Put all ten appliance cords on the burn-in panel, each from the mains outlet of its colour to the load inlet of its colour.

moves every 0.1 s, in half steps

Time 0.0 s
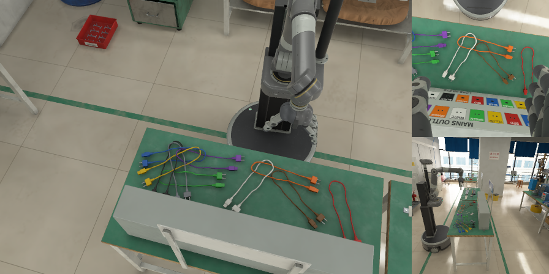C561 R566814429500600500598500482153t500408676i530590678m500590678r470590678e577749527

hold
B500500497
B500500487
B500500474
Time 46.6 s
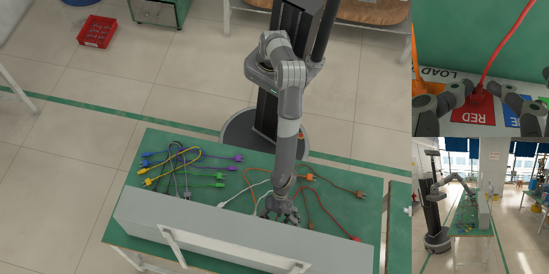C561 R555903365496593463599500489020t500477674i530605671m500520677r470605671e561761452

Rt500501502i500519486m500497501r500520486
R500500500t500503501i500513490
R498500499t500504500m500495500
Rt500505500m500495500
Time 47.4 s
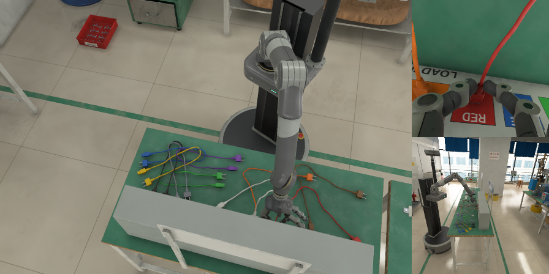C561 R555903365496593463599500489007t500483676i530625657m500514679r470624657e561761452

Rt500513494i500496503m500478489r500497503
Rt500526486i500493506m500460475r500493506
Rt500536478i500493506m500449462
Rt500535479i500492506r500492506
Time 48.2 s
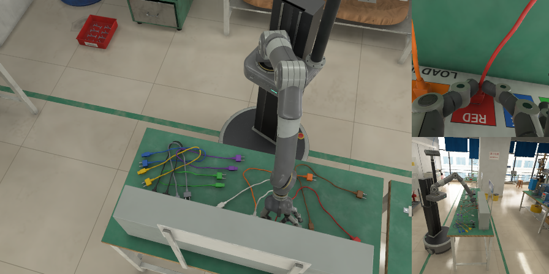C561 R555903365496593463599500488003t500485675i530608670m500511677r470608670e561761452

R495498481i500492505r500492505
R494498474i500492504r500492504
R491498470
R491496466e505512493
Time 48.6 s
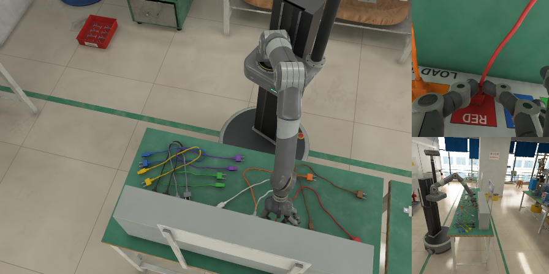C561 R555903364496593464599500488003t500486675i530599675m500511677r470599674e560762451

R490496463i500496502r500495502e507512494
Re500510496
R494498469
hold
hold
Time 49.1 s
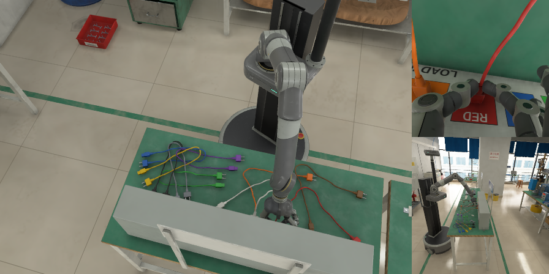C561 R555903364496593465599500488003t500486674i530595676m500512677r470595676e561763451

R497498486
R502498501t500533481m500450464
R501500503t500525487i500507496m500461476r500508496
Rt500508496i500517491m500485492r500520489
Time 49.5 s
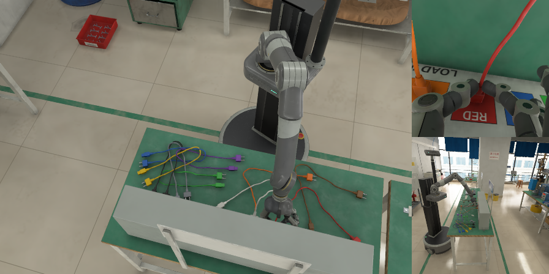C561 R555903364496593463599500488003t500485675i530597676m500511677r470596675e561762452

Rt500496501i500521487m500504500r500522487
Rt500494501i500518488m500507501r500519487
Ri500513490m500507501r500513490
R501496503t500493501i500509493m500507501
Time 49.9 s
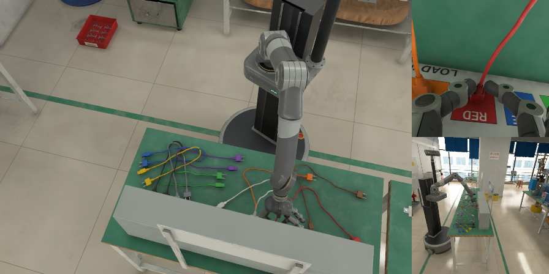C561 R555903364496593463599500489014t500481675i530620661m500517678r470621660e561762452

R505476515t500490500m500509500
R507452529t500492500
R509428536
R510414539500498500500t500497500m500504500
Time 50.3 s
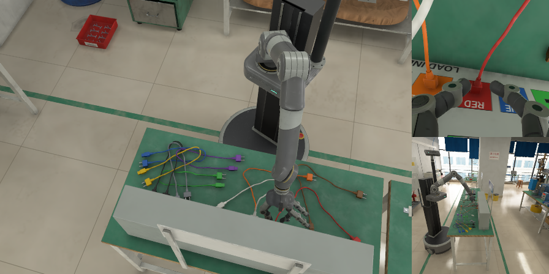C561 R556893369496593462599500489030t500472676i530624657m500526678r470625657e562753458

R508406532500496500500t500492500m500509500
R504402526502496501500
R498404532t500494500m500505500
R489412545503498499500
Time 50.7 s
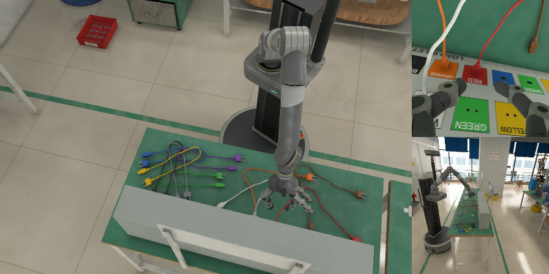C561 R557872376496592462600500491045t500465676i530625657m500534678r470625657e562738472

R478426562501496498500
R468442575500496500500
R464456585502496501500
R463466588
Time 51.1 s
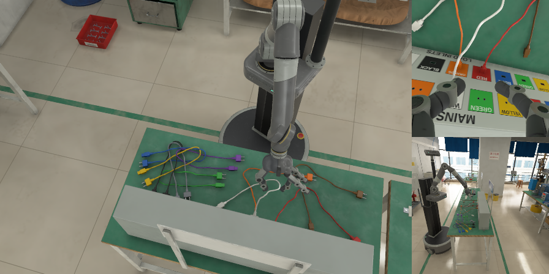C561 R551858392498592462600500495047t500464676i530625657m500534678r470625657e556726490

R458470589503498499500
R457468591501496498500
R459468591
R460472589502498501500
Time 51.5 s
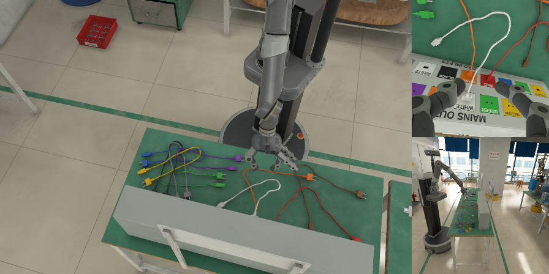C561 R542851412499592461600499497047t500464676i530625657m500534678r470625657e552719509

R461490586502496501500
R465508577503496499500
R476526551
R488536523
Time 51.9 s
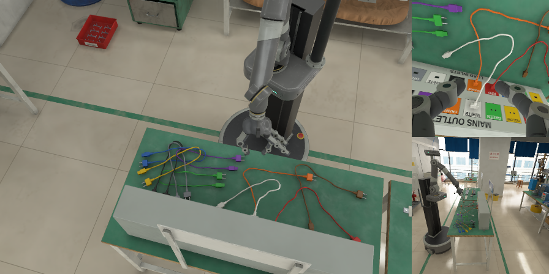C561 R535852428500592462600499499047t500464676i530625657m500534678r470625657e553716519

R495526507
R497510503
hold
hold
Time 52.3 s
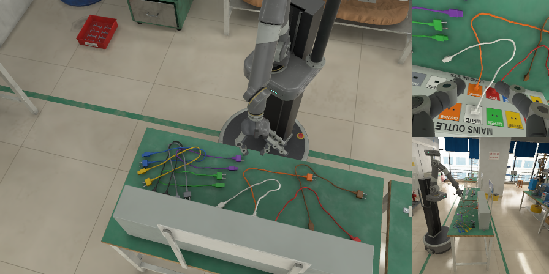C561 R534856429500593462600499499047t500464676i530625657m500534678r470625657e551717517

R501500498
hold
R498500499499500502500
R493500497499498502500
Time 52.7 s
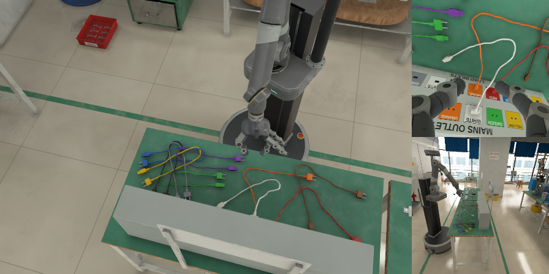C561 R534856429500593462600500499047t500464676i530625657m500534678r470625657e552717517

R492498494498498504500
R489498491498498506500
R488498488497496507500
R484500487499496508500
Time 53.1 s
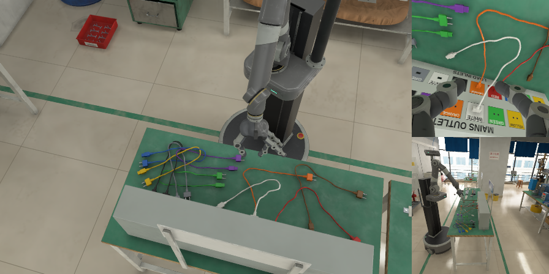C561 R531855427497592461600504501047t500464676i530625657m500534678r470625657e551717516

R483498484497496507500
R483496480496494509500
R480494476495494511500
R479494474493494512500
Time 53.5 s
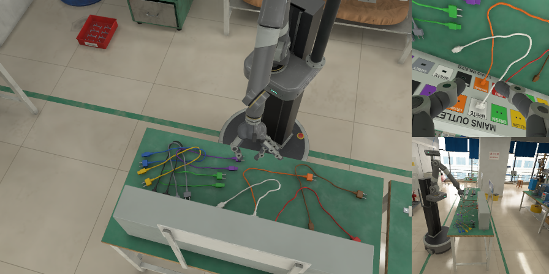C561 R527855422492591458599511505047t500464676i530625657m500534678r470625657e550718513

R479494472493492512500e489502489
R481492468491490511500e485502489
R481490462489490511500e488504488
R485488459488488512500e490504487
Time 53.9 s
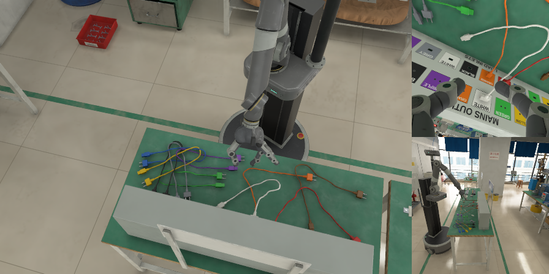C561 R523853414488587452597520511047t500464676i530625657m500534678r470625657e548718511

R490486457488488512500
R493486456487486510500
R496486453488484508500
R499484452486482507500e485506485
